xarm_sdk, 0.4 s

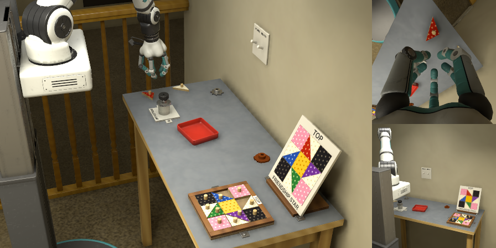R 442 369 128, 10 7 -99, 99 -11 9, 35, tips 0 -25 146, 24 -8 146, 15 20 147, -14 21 147, -24 -8 146. Base. Camera 111 -1512 1060, 20 83 -53, 97 -24 0
arm.set_servo_cartesian([441.6, 368.7, 127.9, 175.0, -4.8, 84.2])
arm.set_gripper_position(187)
arm.move_thumb(0.0, -25.3, 146.3)
arm.move_index(24.0, -7.8, 146.3)
arm.move_middle(15.2, 20.5, 146.6)
arm.move_ring(-14.4, 20.8, 146.7)
arm.move_little(-24.4, -7.5, 146.4)
base.move(0.0, 0.0, 0.0)

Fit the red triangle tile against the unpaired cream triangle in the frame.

arm.set_servo_cartesian([418.6, 405.5, 73.0, 179.7, -0.5, 88.4])
arm.move_thumb(0.0, -24.6, 146.4)
arm.move_index(23.5, -7.7, 146.4)
arm.move_middle(14.5, 19.7, 146.4)
arm.move_ring(-14.7, 20.3, 146.1)
arm.move_little(-23.6, -7.9, 146.4)
base.move(0.0, 0.2, 0.0)
